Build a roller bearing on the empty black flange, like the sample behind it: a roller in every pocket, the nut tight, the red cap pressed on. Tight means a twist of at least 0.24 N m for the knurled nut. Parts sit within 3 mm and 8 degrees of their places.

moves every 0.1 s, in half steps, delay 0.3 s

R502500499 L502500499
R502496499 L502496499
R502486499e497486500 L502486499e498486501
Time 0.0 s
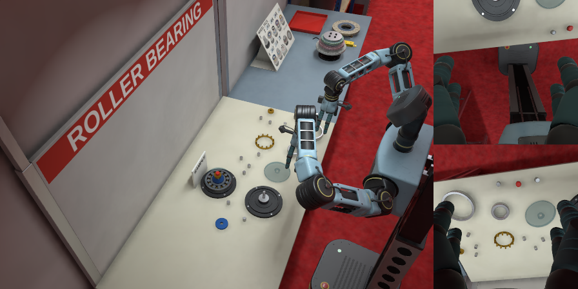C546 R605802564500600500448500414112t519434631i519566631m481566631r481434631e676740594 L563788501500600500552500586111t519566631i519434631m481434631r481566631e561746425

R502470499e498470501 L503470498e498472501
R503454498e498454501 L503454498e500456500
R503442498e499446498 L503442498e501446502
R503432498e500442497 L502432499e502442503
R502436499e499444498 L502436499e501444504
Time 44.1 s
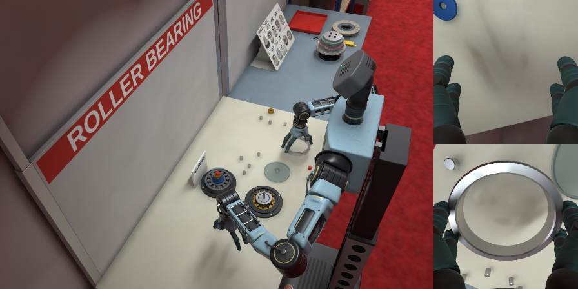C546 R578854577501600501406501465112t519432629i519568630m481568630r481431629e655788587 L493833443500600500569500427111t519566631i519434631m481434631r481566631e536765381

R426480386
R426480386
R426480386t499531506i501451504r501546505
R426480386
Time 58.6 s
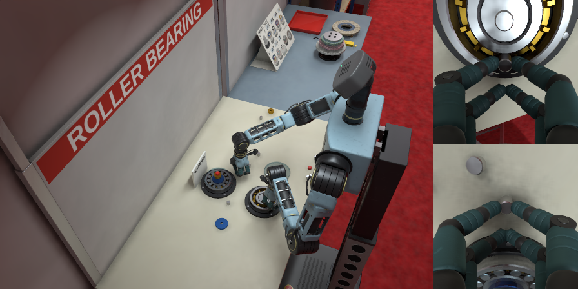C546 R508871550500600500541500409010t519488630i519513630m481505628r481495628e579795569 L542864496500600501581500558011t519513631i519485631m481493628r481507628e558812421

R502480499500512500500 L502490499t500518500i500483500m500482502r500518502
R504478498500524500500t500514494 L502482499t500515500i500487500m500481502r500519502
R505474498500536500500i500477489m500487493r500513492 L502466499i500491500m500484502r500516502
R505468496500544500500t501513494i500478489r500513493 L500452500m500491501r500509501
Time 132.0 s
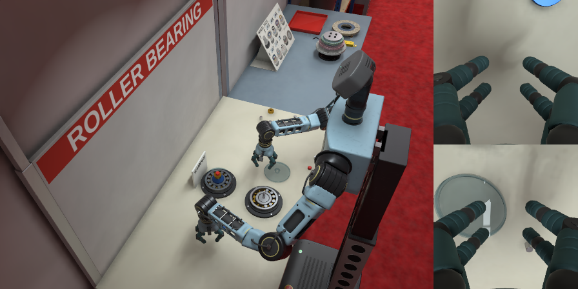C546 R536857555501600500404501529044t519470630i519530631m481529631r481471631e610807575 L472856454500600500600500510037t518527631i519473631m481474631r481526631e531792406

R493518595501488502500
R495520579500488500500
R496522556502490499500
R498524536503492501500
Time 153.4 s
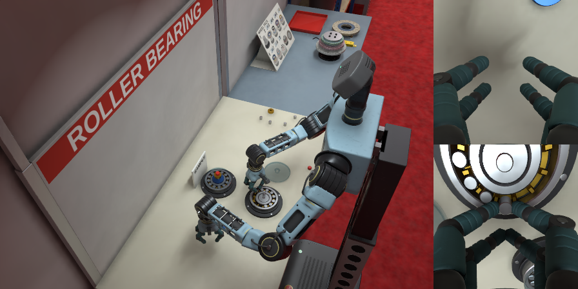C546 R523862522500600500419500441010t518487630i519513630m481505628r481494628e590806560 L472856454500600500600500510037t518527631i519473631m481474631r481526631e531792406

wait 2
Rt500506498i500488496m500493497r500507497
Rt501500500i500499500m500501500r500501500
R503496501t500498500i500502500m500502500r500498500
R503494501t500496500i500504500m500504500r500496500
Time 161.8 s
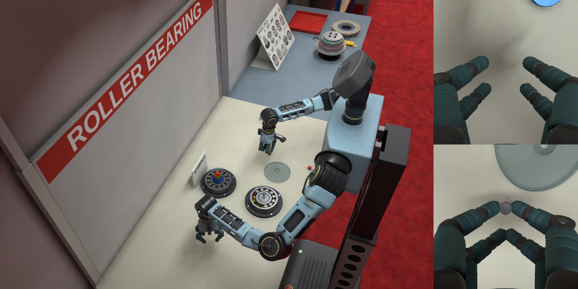C546 R541857571500600500448500414010t519487630i519513630m481506628r481495628e616796592 L472856454500600500600500510037t518527631i519473631m481474631r481526631e531792406

R448496372501494502500
R448496372499494503500
R452496375498492501500
R453496378498492501500
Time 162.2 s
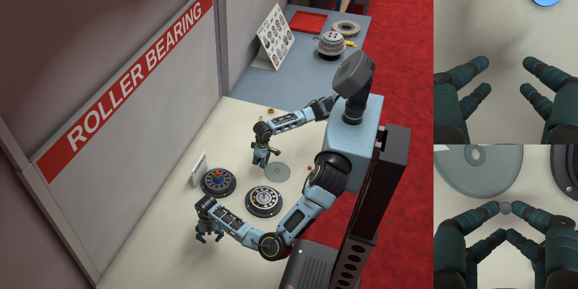C546 R532857549500600500452500412010t519487630i519513630m481506628r481495628e604802582 L472856454500600500600500510037t518527631i519473631m481474631r481526631e531792406

R457498392
R464502407499494503500
R473510429499494503500
R483518451499494503500
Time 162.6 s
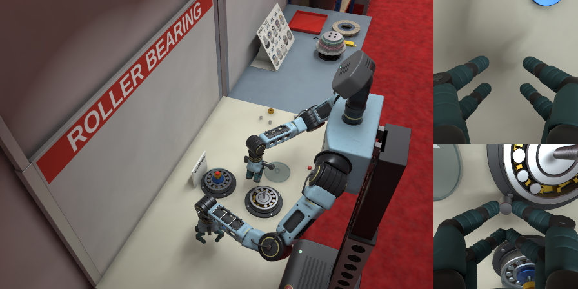C546 R523857528501600500456500410010t519487630i519513630m481506628r481495628e591804568 L472856454500600500600500510037t518527631i519473631m481474631r481526631e531792406

R491518474
R497510488
hold
hold
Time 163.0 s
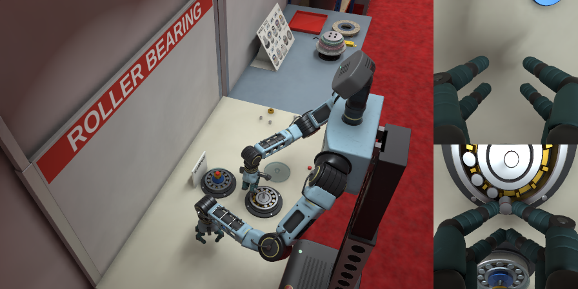C546 R518859517500600500458500409010t519487630i519513630m481506628r481495628e583803558 L472856454500600500600500510037t518527631i519473631m481474631r481526631e531792406

R503500501500500500500
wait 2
R505504502
R508508503
R508512503
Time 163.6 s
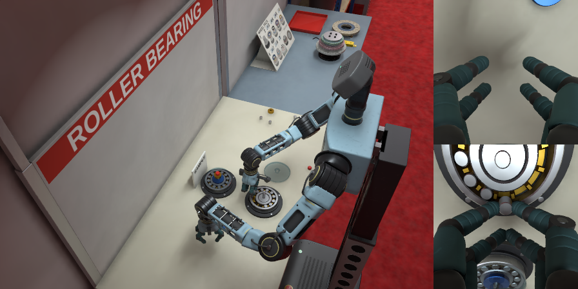C546 R518860515500600500459500409010t519487630i519513630m481506628r481495628e583802557 L472856454500600500600500510037t518527631i519473631m481474631r481526631e531792406

R505514502
R503514501
R503512501
hold
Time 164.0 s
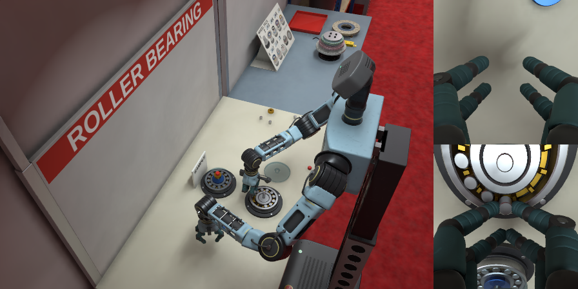C546 R518861515500600500459500409010t519487630i519513630m481506628r481495628e583803557 L472856454500600500600500510037t518527631i519473631m481474631r481526631e531792406

R503502501
hold
hold
hold
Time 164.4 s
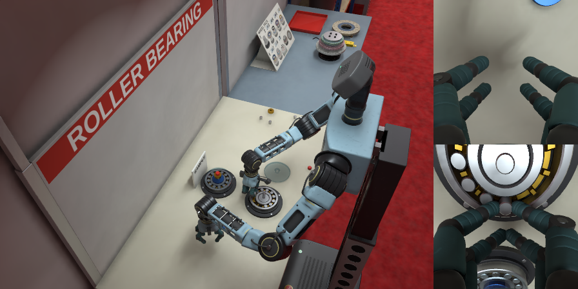C546 R518864516500600500459500409010t519487630i519513630m481506628r481495628e583803556 L472856454500600500600500510037t518527631i519473631m481474631r481526631e531792406

hold
R503498503
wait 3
Rt500510496i500483492m500490495r500510495
R503498501t500503499i500494498m500497499r500503499
R503496501t500499500i500501500m500501500r500499500
R503494501t500497500i500503500m500503500r500497500
R503488501t500495500i500505500m500505500r500495500
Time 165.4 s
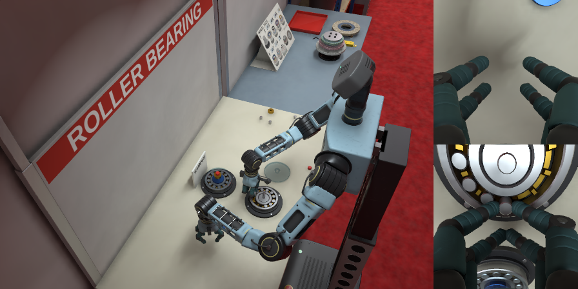C546 R518864516500600500459500409010t519487630i519513630m481506628r481494628e584803557 L472856454500600500600500510037t518527631i519473631m481474631r481526631e531792406

R503480501t500483500i500516500m500519502r500481502
R503466501t500486500i500514500m500519502r500480502
R504456505t500491500m500516502r500483502
R514454522502494499500i500504500m500509501
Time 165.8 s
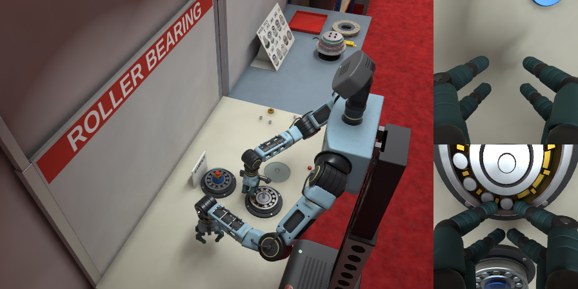C546 R518862516500600500459500409019t519482630i519517631m481510628r481490628e583803557 L472856454500600500600500510037t518527631i519473631m481474631r481526631e531792406

R525460546502490499500
R540476576501486497500m500503500r500497500
R552490599499486498500m500502500
R559502616499486498500
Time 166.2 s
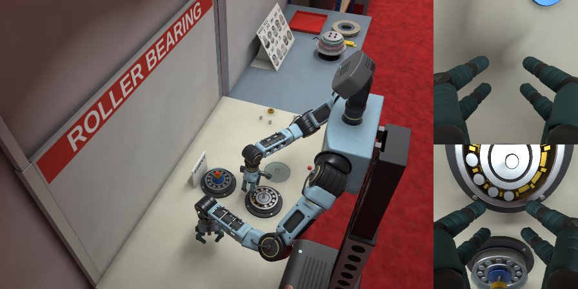C546 R519856518499600500460500408043t519470631i519530631m481528631r481472631e584803559 L472856454500600500600500510037t518527631i519473631m481474631r481526631e531792406

R564506621500486500500
R562508621502486499500
R562508621502486499500
R561508620501486497500
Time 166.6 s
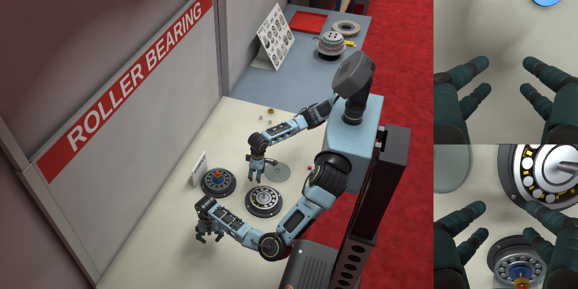C546 R527854534500600500468500405044t519470631i519530631m481530631r481470631e592803571 L472856454500600500600500510037t518527631i519473631m481474631r481526631e531792406

R561508620499486498500
R561508620499486498500
R562508621500486500500
R562506621502486499500
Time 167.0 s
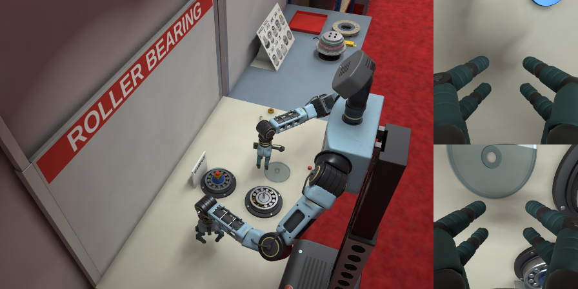C546 R537855554500600500476500403044t519470631i519530631m481530631r481470631e605799585 L472856454500600500600500510037t518527631i519473631m481474631r481526631e531792406

R561506620502486499500
R562506617502486499500
R563506619500486500500
R561506620500486500500
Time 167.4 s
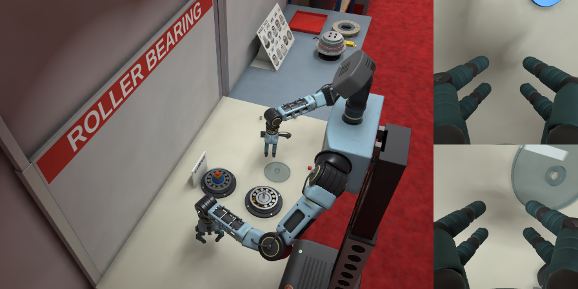C546 R548857575500600500484500401044t519470631i519530631m481530631r481470631e619791596 L472856454500600500600500510037t518527631i519473631m481474631r481526631e531792406

R561506620500486500500
R561506620502486499500
R560506618502486499500
R560506618502486499500
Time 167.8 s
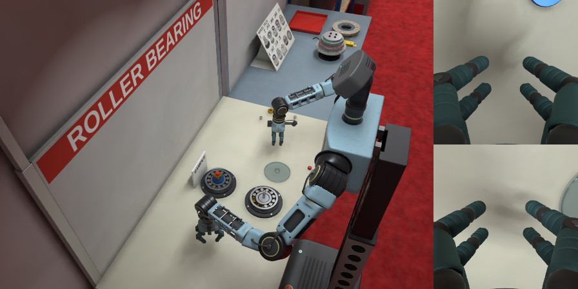C546 R558858595500600500493500400044t519470631i519530631m481530631r481470631e629781603 L472856454500600500600500510037t518527631i519473631m481474631r481526631e531792406

R560506618500486500500
R563506619500486500500
R560506618501486502500
R559506614503486501500
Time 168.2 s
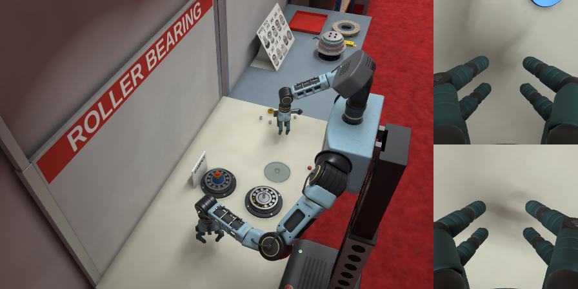C546 R568859615500600500501500400044t519470631i519530631m481530631r481470631e635772606 L472856454500600500600500510037t518527631i519473631m481474631r481526631e531792406

R555506607502486499500
R549508592502486499500
R540512576502486499500
R530518553502488499500
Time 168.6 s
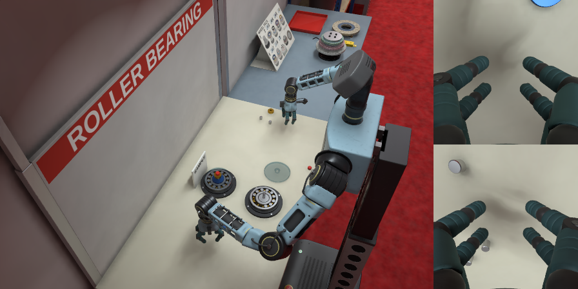C546 R578861636500600499509499400044t519470631i519530631m481530631r481470631e638767607 L472856454500600500600500510037t518527631i519473631m481474631r481526631e531792406

R519522533502490499500
R509516516
hold
hold
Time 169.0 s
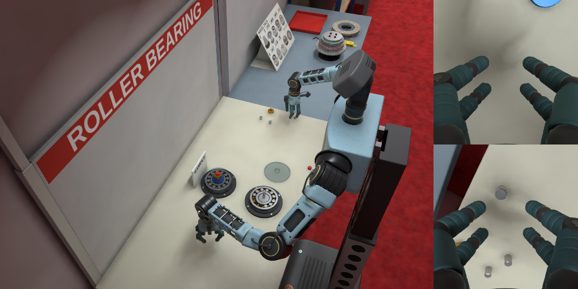C546 R584863648500600499516499401044t519470631i519530631m481530631r481470631e636770607 L472856454500600500600500510037t518527631i519473631m481474631r481526631e531792406

hold
hold
hold
hold
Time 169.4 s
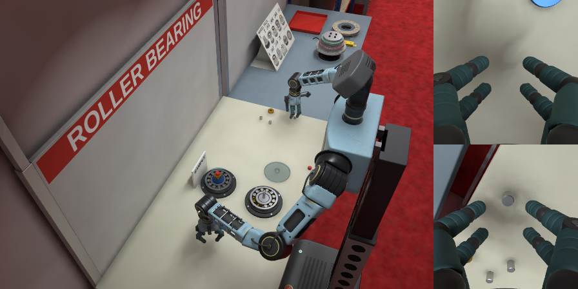C546 R585865650500600500519500402044t519470631i519530631m481530631r481470631e635772606 L472856454500600500600500510037t518527631i519473631m481474631r481526631e531792406

R500498496
hold
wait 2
R502514495t500505500i500494500m500494500r500506500
R502528495501500502500t500511500i500488500m500488500r500512500
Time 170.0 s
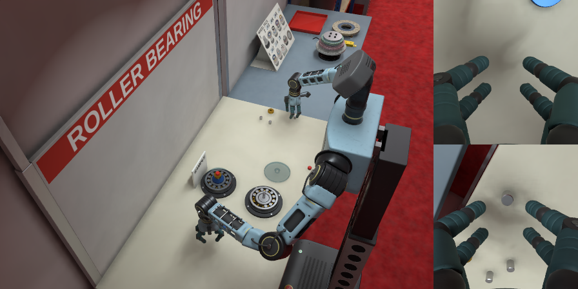C546 R584865650500600500519500402044t519470631i519530631m481530631r481470631e635772606 L472856454500600500600500510037t518527631i519473631m481474631r481526631e531792406

R502532495t500511500i500488500
R503526497t500511500i500488500m500488500r500512500
R501516497t500503501i500497500m500497500r500503500
R501508497t500504499i500493498m500493498r500507498
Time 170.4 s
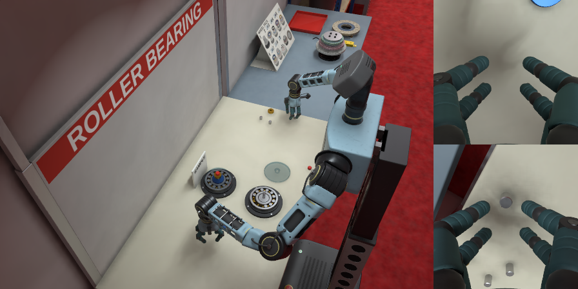C546 R584868649500600500519500402030t519477631i519523631m481523631r481476631e634773606 L472856454500600500600500510037t518527631i519473631m481474631r481526631e531792406

Rt500504500i500495500m500496500r500504500
Rt500505500
Rt500499501i500502501m500497501r500502501
Rt500503499i500494498m500496499r500504499
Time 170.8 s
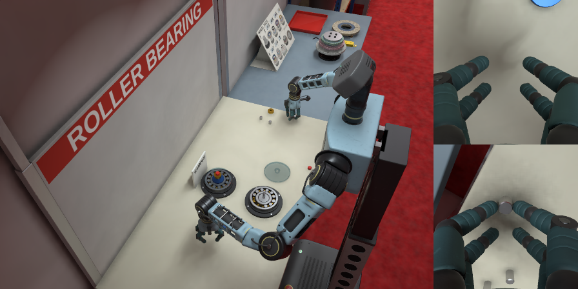C546 R585871649500600500519500402015t519484631i519515631m481515630r481484630e633775605 L472856454500600500600500510037t518527631i519473631m481474631r481526631e531792406

Rt500509496i500485494m500488495r500512495
Rt500514493i500478489m500482490r500519490
Rt500514493i500478489m500484491
Rt500515494i500477489m500486493r500514493
hold
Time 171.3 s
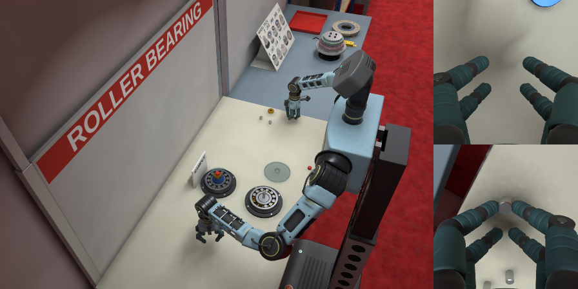C546 R584871649500600500519500402012t519486631i519513631m481509630r481490630e633775605 L472856454500600500600500510037t518527631i519473631m481474631r481526631e531792406

hold
R501496497
R501492497
R501486497
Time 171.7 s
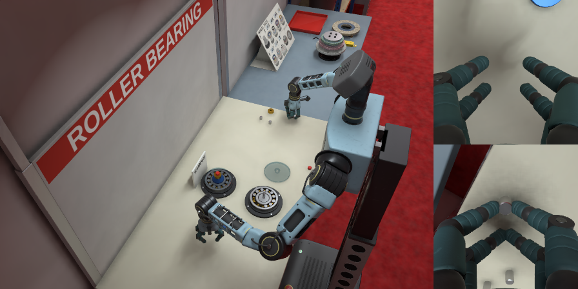C546 R584871649500600500519500402010t519487630i519513631m481505628r481494628e633776605 L472856454500600500600500510037t518527631i519473631m481474631r481526631e531792406

R501478497
R500464496
R497450488
R487442464
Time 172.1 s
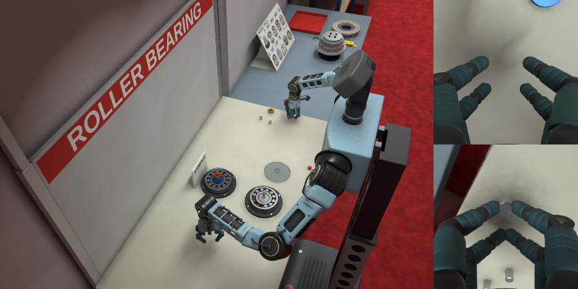C546 R584870649500600500519500402010t519487630i519513631m481505628r481494628e633775605 L472856454500600500600500510037t518527631i519473631m481474631r481526631e531792406

R473442438500502500500
R460458408
R448474387
R446490375498502501500
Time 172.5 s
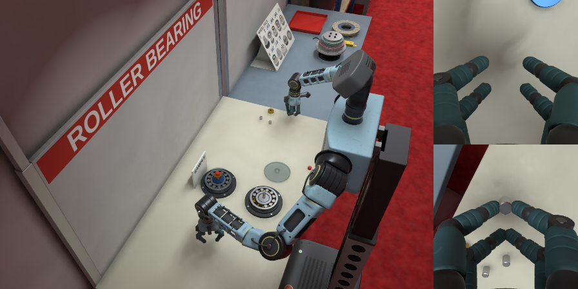C546 R583862646500600501519501402010t519487630i519513631m481505628r481494628e637769607 L472856454500600500600500510037t518527631i519473631m481474631r481526631e531792406

R442496373
R442498373498502501500
R442496373
R442496373498502501500
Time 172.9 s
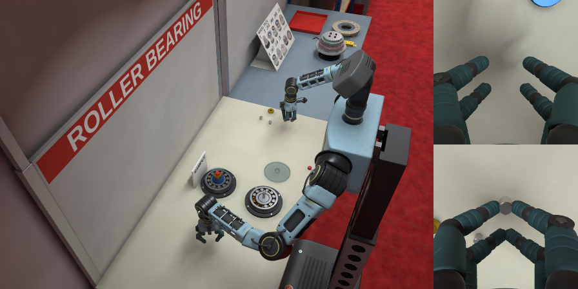C546 R574858628500600501518501402010t519487630i519513631m481505628r481494628e639765608 L472856454500600500600500510037t518527631i519473631m481474631r481526631e531792406

R442496373
R440498373498502501500
R442498373500502500500
R441496375500502500500
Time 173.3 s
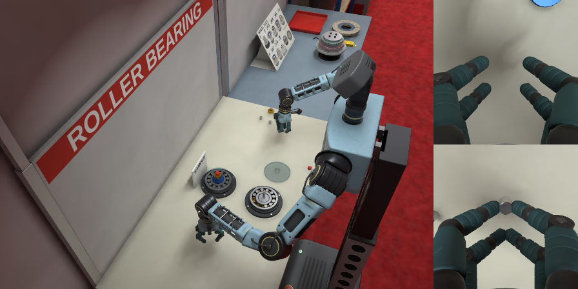C546 R564858606500600501516501401010t519487630i519513631m481505628r481494628e636772606 L472856454500600500600500510037t518527631i519473631m481474631r481526631e531792406

R443496374498502501500i500476488
R443498374498502501500
R443498374
R443498374
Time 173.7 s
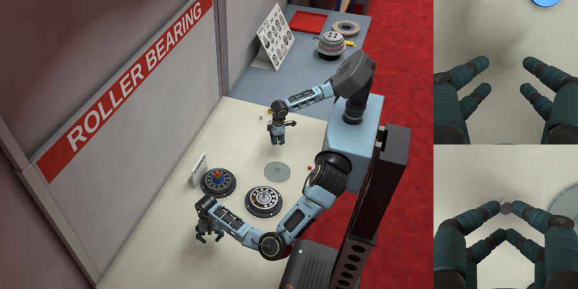C546 R554858585500600501515501401010t519487630i519513631m481505628r481494628e628783602 L472856454500600500600500510037t518527631i519473631m481474631r481526631e531792406

R443496374500502500500
R443496374
R443496374499502503500
R443496374499502503500
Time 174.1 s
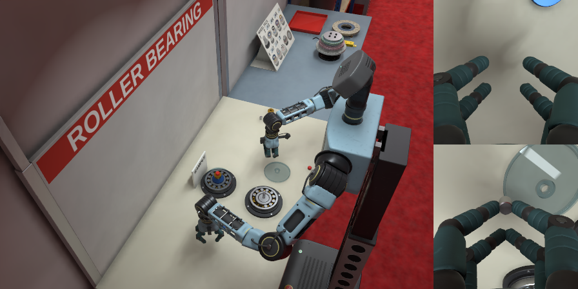C546 R544858564500600500514500401010t519487630i519513631m481505628r481494628e616794594 L472856454500600500600500510037t518527631i519473631m481474631r481526631e531792406

R443498374
R443496374
R444496376501502502500
R446496382
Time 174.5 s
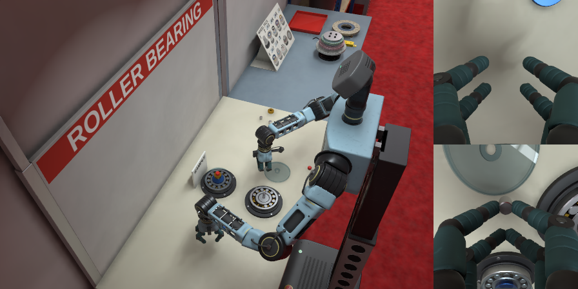C546 R534857543500600500513500401010t519487630i519513631m481505628r481494628e602801582 L472856454500600500600500510037t518527631i519473631m481474631r481526631e531792406

R449498389498502501500
R455500402498502501500
R464506418
R476512441499502503500
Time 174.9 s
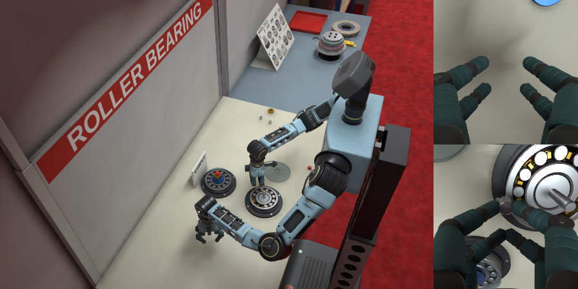C546 R524857522500600501512501401010t519487630i519513631m481505628r481494628e588803567 L472856454500600500600500510037t518527631i519473631m481474631r481526631e531792406

R487518464
R495516483
hold
hold
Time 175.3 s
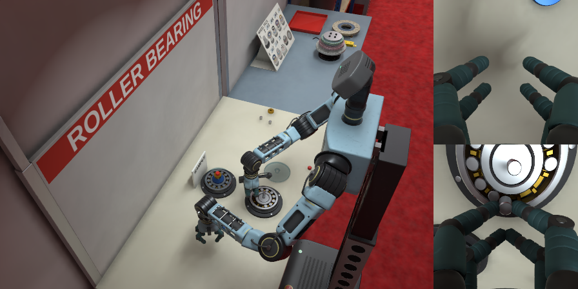C546 R518858509501600500511500401010t519487630i519513631m481505628r481494628e580801554 L472856454500600500600500510037t518527631i519473631m481474631r481526631e531792406

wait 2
Rt500513495
hold
R503500503
R504500505
